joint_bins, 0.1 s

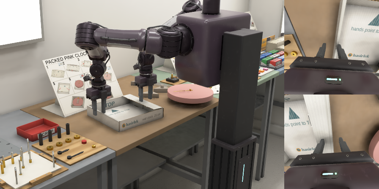R joints 100 9 -125 91 -57 9 -7, 462 -34 69, 0 0 -100, -4 -100 0, 49. L joints 97 47 -121 98 -63 1 -42, 474 251 65, 0 -1 -100, -3 -100 1, 38. Torso joints 819. Base. Camera -1013 1342 802, 70 -64 -33, -67 -74 1

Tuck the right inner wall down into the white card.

125 126 127 125 129 127 128 116 128 128 128 128 128 128 128 88 128 128 128 128
